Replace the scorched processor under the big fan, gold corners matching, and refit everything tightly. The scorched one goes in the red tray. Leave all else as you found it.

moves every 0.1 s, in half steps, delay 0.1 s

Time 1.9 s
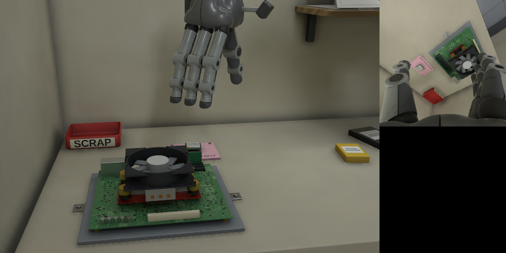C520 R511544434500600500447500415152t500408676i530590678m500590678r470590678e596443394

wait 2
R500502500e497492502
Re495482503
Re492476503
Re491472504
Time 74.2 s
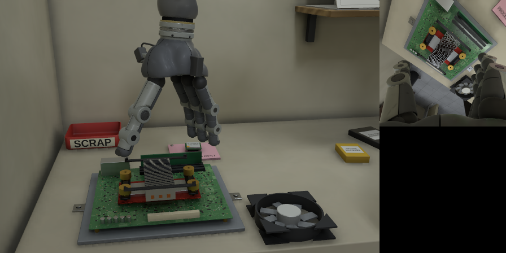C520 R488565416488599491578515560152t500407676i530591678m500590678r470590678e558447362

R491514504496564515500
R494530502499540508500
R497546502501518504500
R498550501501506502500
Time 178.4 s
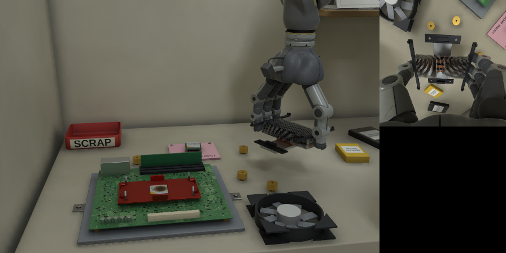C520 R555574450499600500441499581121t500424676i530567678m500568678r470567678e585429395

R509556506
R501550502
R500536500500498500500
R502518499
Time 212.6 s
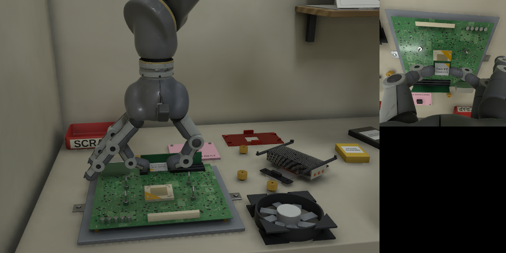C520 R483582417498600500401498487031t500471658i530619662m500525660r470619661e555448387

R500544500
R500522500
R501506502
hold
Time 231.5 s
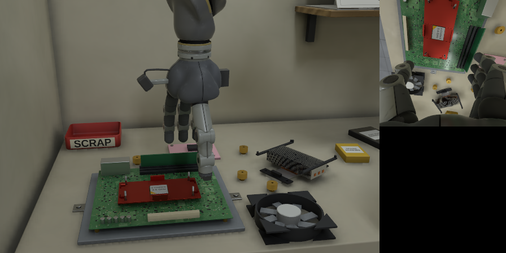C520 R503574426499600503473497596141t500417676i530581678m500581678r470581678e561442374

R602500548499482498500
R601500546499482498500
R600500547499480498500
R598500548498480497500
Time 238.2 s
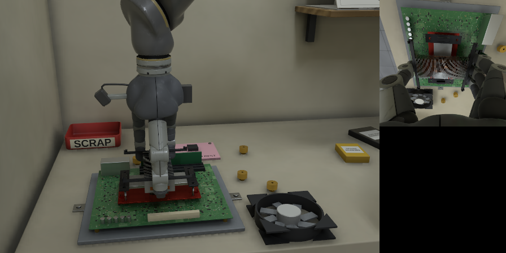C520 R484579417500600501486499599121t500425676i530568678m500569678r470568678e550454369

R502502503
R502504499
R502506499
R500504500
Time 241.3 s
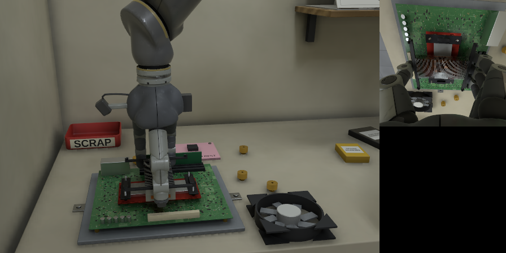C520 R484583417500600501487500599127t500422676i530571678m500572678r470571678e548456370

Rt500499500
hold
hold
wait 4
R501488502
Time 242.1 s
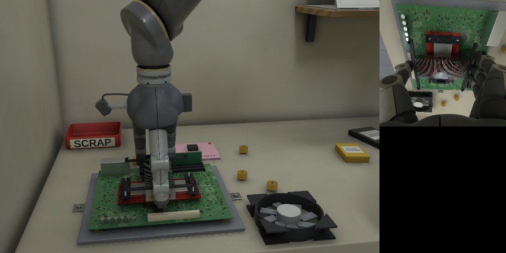C520 R484583417501600500487500599136t500419676i530578678m500578678r470578678e548456370

R501474502
R500460500
R500456500
R500460500
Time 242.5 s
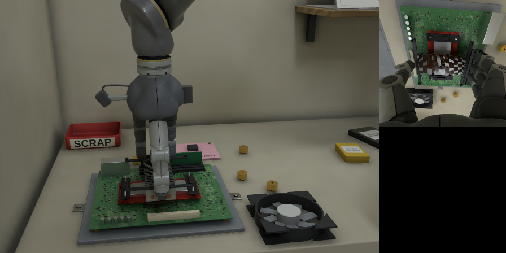C520 R484578417500600500486500599136t500419676i530578678m500578678r470578678e550453370

R500470500
R500484500
R500496500
hold
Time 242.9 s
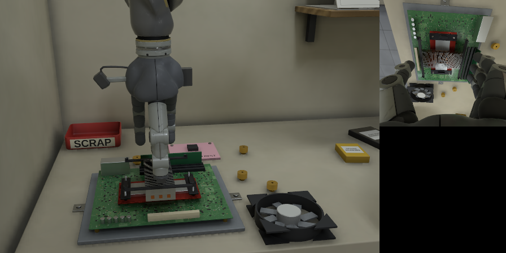C520 R484572417500600501486500599136t500419676i530578678m500578678r470578678e553450370

hold
hold
Rt500498500i500508499m500502500r500508499
Rt500494501i500521495m500506501r500521495
Rt500491501i500536486m500510500r500537486
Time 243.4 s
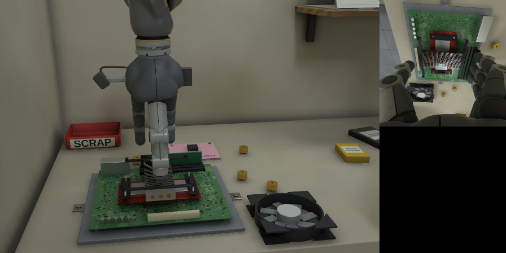C520 R484572417501600500486500599138t500418676i530582678m500579678r470582678e553451370

Rt500491500i500535483m500510500r500535483
Rt500494500i500526484r500525485
Ri500514490r500513490
hold
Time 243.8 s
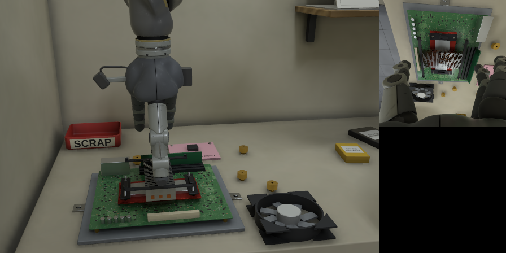C520 R484572417501600500486500599152t500408676i530621660m500591678r470621661e553451370

hold
R506492508500488500500t500504500m500495500
R516486518500474500500t500512500m500488500
R528488532500456500500m500489500
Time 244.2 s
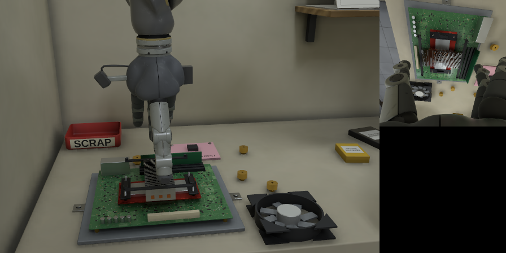C520 R485571418501600501480500598152t500410677i530625657m500588679r470625657e553450370

R534496542500440500500t500510499m500490499
R538500547500434500500t500508499m500489499
R538500547500434500500t500507500m500489500
R540498545500434500500t500506500m500488500e521482539
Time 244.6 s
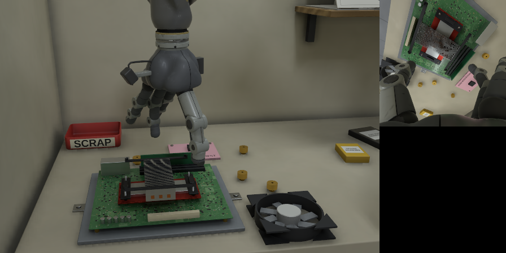C520 R492570428500600501438499579127t500423676i530625657m500572678r470625657e558445379

R540498545500434500500t500507499m500487500
R537500545500434500500t500507499m500488500
R538500547500434500500t500508499m500488500
R538500547500434500500t500508500m500488500
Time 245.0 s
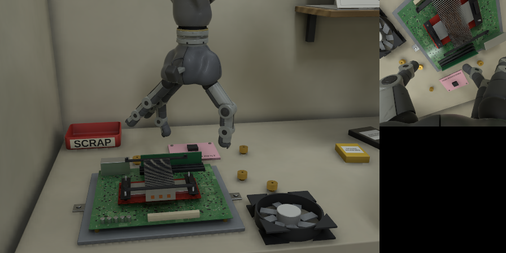C520 R501570438499600501407499537105t500430676i530625657m500558678r470625657e563441389

R540500545500434500500t500509500m500488500
R538500547500434500500t500509500m500488500
R538500547500434500500t500510500m500488500
R538500547500432500500t500510500m500488500
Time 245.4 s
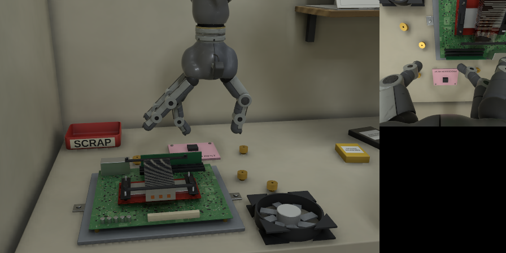C520 R509570448498600500401498486082t500439676i530625657m500544678r470625657e569438398

R540498545500432500500t500510500m500488500
R537498545499434498500t500510500m500488500e520498532
R537500545499434498500t500512500m500494500e518500532
R537502545500434500500t500512500m500495500e521500534
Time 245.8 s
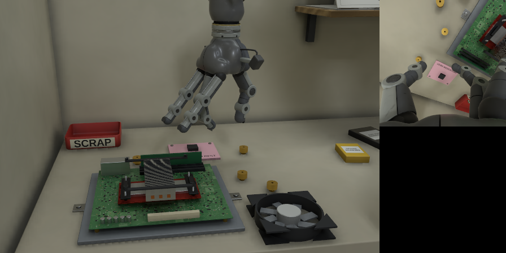C520 R518569459499600499422499438057t500450676i530625657m500531678r470625657e574437407

R538500547500434500500t500512500m500496500
R538498547500434500500t500512500
R537500545500434500500t500512500
R534508542500440500500t500501500m500498500
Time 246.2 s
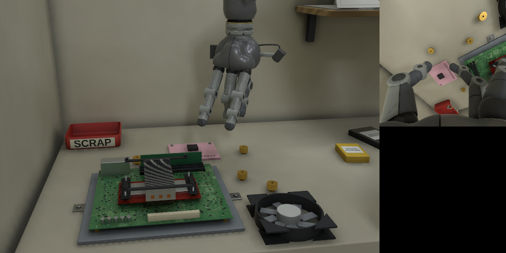C520 R526570469499600499463498407040t500463676i530625657m500526678r470625657e580437415

R529514534500450500500t500503499i500498502m500493498r500498501
R519522523500466500500t500505500i500499500m500501500r500500499
R511530512500482500500t500504499m500497499r500499500
R505538504500492500500t500502500i500501499m500503501r500502498
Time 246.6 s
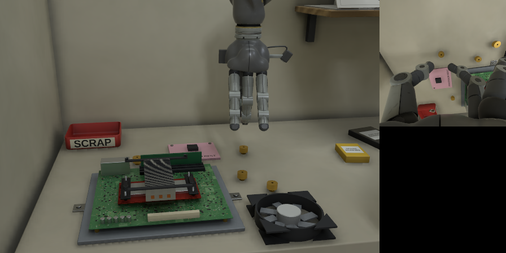C520 R532573475500600498496498400032t500468676i530623659m500523677r470623658e583439422

R501544502i500503497m500500501r500501500
R500544500t500503500i500503498m500496499r500499501
R500536500t500500501i500504497m500501500r500500501
R500520500t500502500i500504496m500502500
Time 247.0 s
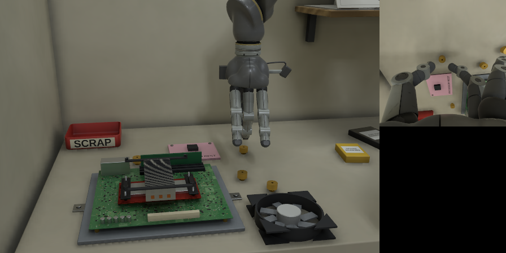C520 R532583476500600498498498400029t500470675i530622660m500522677r470624658e580443426

Ri500502498m500504501
Ri500502498
hold
Rt500501500
hold
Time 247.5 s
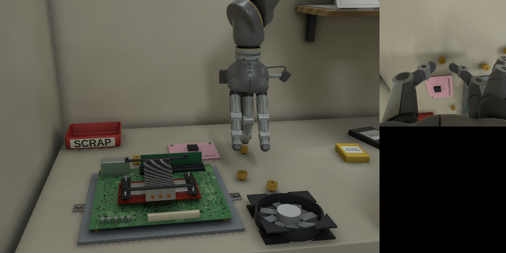C520 R532584476500600498498498400031t500471676i530623659m500525678r470624657e579444427

hold
R500518500
R500534500
R500540500
R500534500e481518508
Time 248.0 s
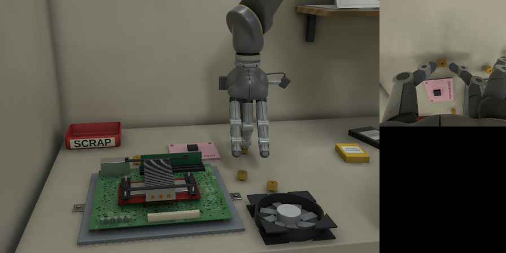C520 R532589476500600498498498400030t500472676i530623659m500525678r470624657e578446429

R502518499e487510502
Re496502501
R500500500
hold
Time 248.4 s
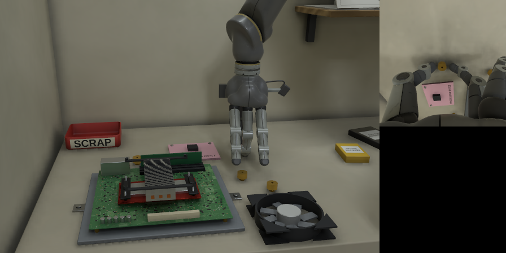C520 R532593476500600498498498400030t500472676i530623659m500525678r470624657e575448430

R500500500
hold
Rt500503500i500502498m500496500
Rt500504500m500495500
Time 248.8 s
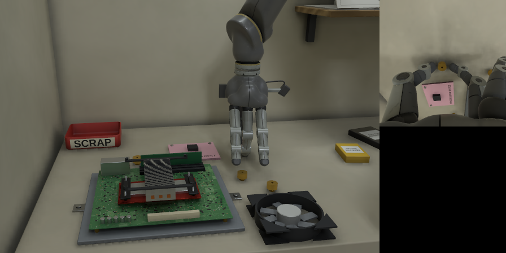C520 R532593476500600498498498400030t500472676i530623659m500525678r470624657e575448430

Rt500504500m500495500
Rt500504500m500495500
Rt500504500m500495500
Rt500504500
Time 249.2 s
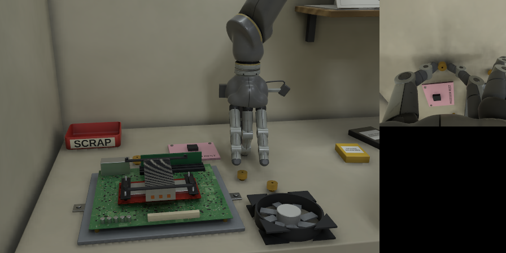C520 R532593476500600498498498400021t500476676i530622659m500520678r470624657e575448430

Rt500501500m500498499
Rt500503499i500501499m500493497r500497502
Rt500506498i500496503m500489496r500493506
Rt500507497i500492506m500488495r500493506
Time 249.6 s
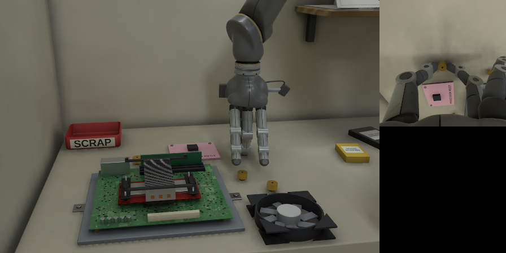C520 R532593476500600498498498400018t500477676i530621660m500518678r470623659e575448430

Rt500508497i500492507m500488496r500492506
Ri500495504r500492506
Ri500498502r500492506
Ri500497502r500492505
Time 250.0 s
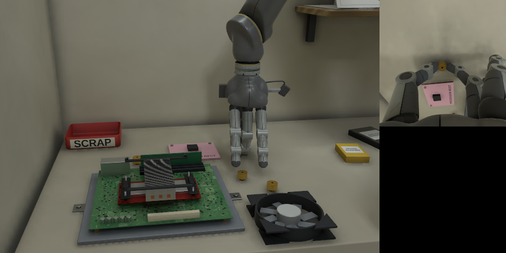C520 R532593476500600498498498400017t500478675i530611668m500518678r470613666e575448430

Rr500492505
R500498500r500492505
R500488500r500492505
R500474500
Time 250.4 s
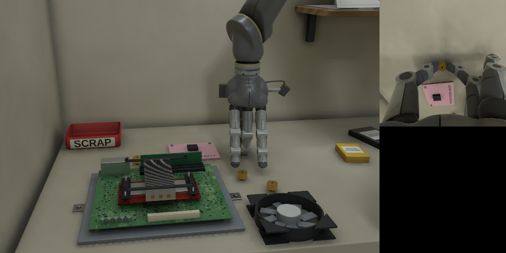C520 R532593476500600498498498400017t500478675i530606672m500518678r470604672e575448430

R500454500
R500436500
R498428494499498498500
R494430487499494498500
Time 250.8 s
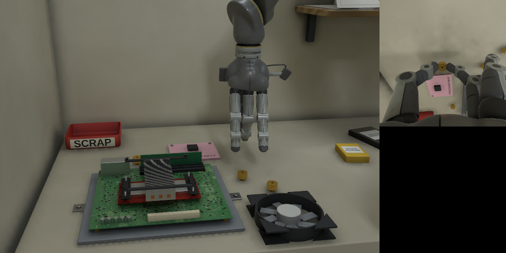C520 R532581476500600498498498400017t500478675i530606672m500518678r470599675e579443426

R484444470500486500500
R475460451500480500500
R464478428500470500500
R454492410500462500500
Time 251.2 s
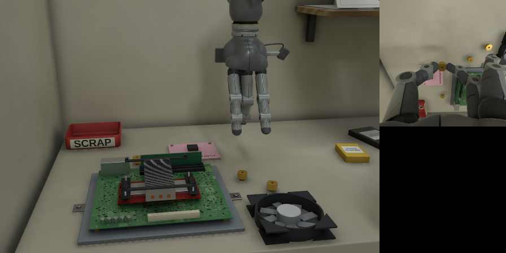C520 R528570467500600498511498401017t500478675i530606672m500518678r470599675e584437419

R451500400499458498500
R451500400499458498500
R449500401500460500500
R449498401500460500500e481498467
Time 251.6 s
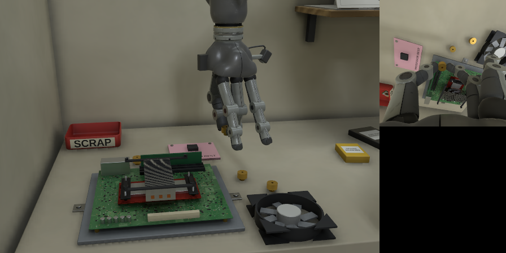C520 R517570445501600499542498409017t500478675i530606672m500518678r470599675e582435412

R451500400498458501500e480500468
R452500401498458501500
R454502408498460501500
R457506415498464501500
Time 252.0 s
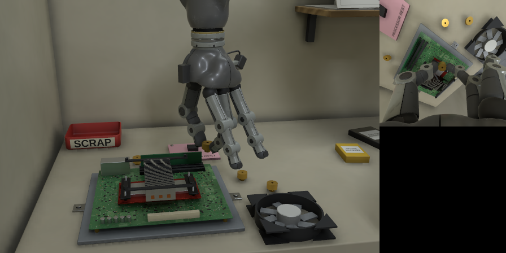C520 R506570423501600499568498427017t500478675i530606672m500518678r470599675e577435405

R470522440500476500500
R484538467500488500500
R495544489
R500538500
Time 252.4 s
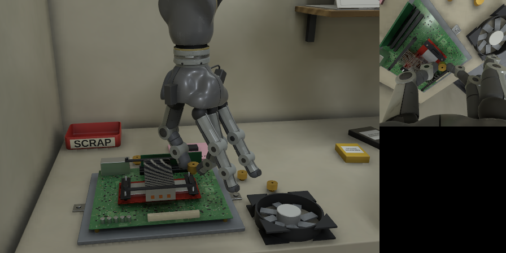C520 R500576411502600499579498439017t500478675i530606672m500518678r470599675e571438403

R501520502498500501500
R501506502
hold
hold
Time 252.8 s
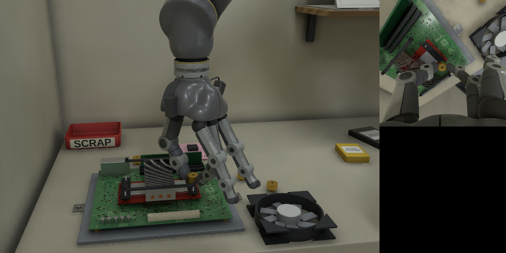C520 R500580412501600498579498439017t500478675i530606672m500518678r470599675e568440405

hold
R500504500
R500510500499500498500
R500512500
R501510502
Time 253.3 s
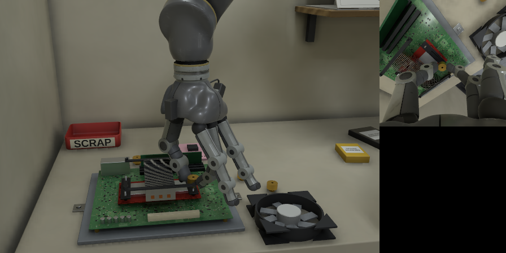C520 R500581412502600498579497439017t500478675i530606672m500518678r470599675e568441405

R501508502500510500500
R500506500500524500500
R500504500500538500500
R500500500500544500500
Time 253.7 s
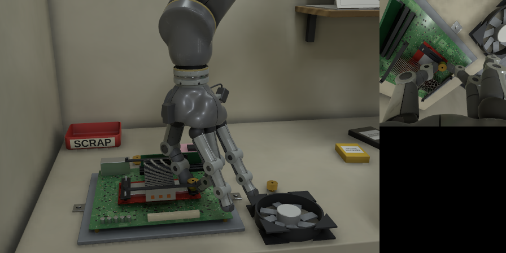C520 R500583412502600498571497430016t500478675i530606672m500518678r470599675e566442405

R500500500500530500500
hold
hold
Rt500505498i500502499m500491497
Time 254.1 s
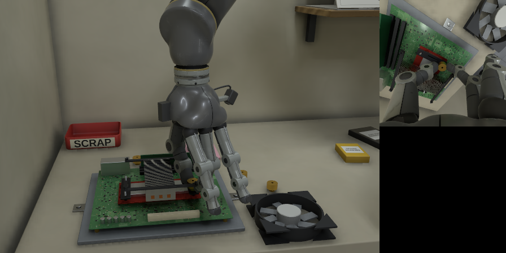C520 R500583412501600497557497418016t500478675i530606672m500518678r470599675e566442404

Rt500502499i500501500m500497499
Rt500499500m500501500
Rt500498500m500502500
Rt500497500m500503500
Rt500496500m500503500
Rm500503500
hold
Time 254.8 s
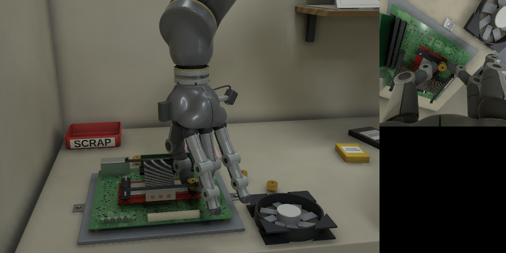C520 R500583412501600497557497418023t500475675i530605672m500521678r470599675e566442404

Rt500500501i500508494m500503500r500512492
Ri500507495r500515491
Ri500514490r500516490
Rt500499500i500512491r500514490
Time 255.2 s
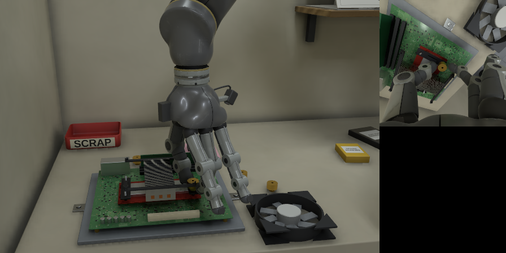C520 R500583412501600497557497418028t500473676i530608671m500524678r470611668e566442404

Rt500499500
R501498502m500501500
R501484502i500505496r500504496
R500470500r500503497
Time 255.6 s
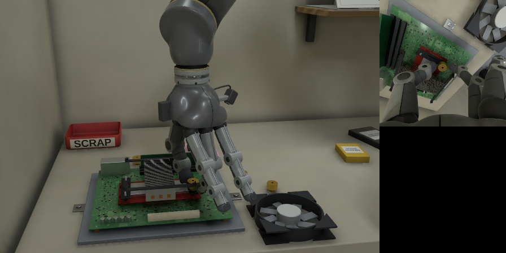C520 R500582412501600497557497418029t500473676i530616665m500525678r470621660e566442404

R500456500i500505496r500503497
R501450502500504500500i500505495r500505496
R507458507500526500500i500505495
R515470514500552500500
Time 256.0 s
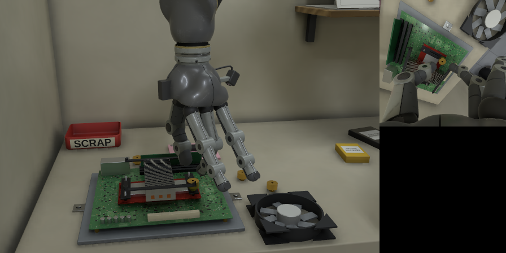C520 R501573412501600497554497416030t500473676i530620661m500526678r470622659e571438402

R519484521500574500500e515486477
R524494527500588500500
R525498529502594499500
R526500530500596497500
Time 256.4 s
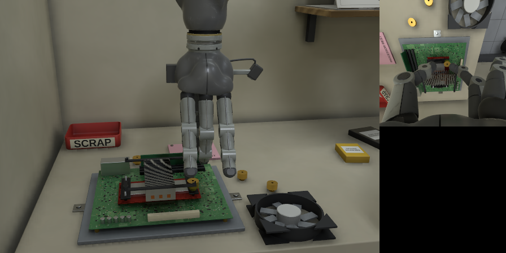C520 R505570417499600497497497400030t500473676i530620662m500526678r470625657e575434398

R525500529500596500500
R527500528500596500500
R527500528500596500500
R525500529502596499500
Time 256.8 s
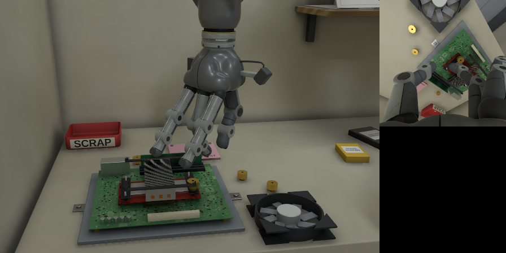C520 R511570424498600498429497430030t500473676i530620662m500526678r470625657e577432395

R525500529502596499500
R527500528500596500500
R527500528500596500500e496500481
R525500529500596500500
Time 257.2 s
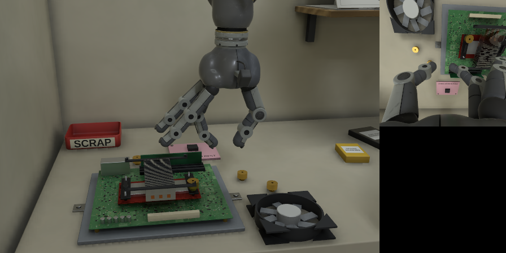C520 R517570430497600500400497498030t500473676i530620662m500526678r470625657e578432392

R525500529499596498500
R526500530499596498500
R525500529500596500500
R525502524502592499500
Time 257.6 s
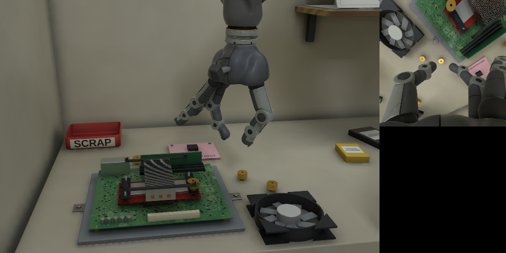C520 R523570437498600501426498567030t500473676i530620662m500526678r470625657e577432389

R519512521502574499500
R514526517500552500500
R508544511500530500500
R503554505500512500500e459526504
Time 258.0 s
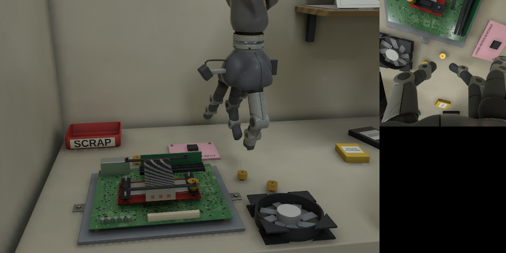C520 R527574441499600502468498595030t500473676i530620662m500526678r470625657e573434387

R502552499e463526507
R502542499e475518510
R501522502e489510508
R500506500e497502502
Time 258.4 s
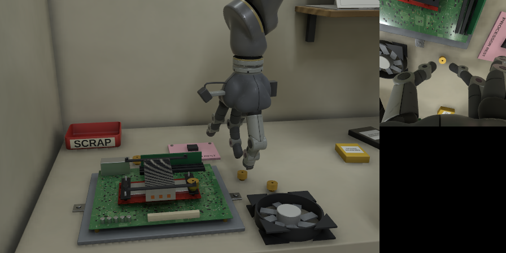C520 R527584441500600501471499596030t500473676i530620662m500526678r470625657e565439389

Re502498499
hold
hold
hold
R500516500500502500500
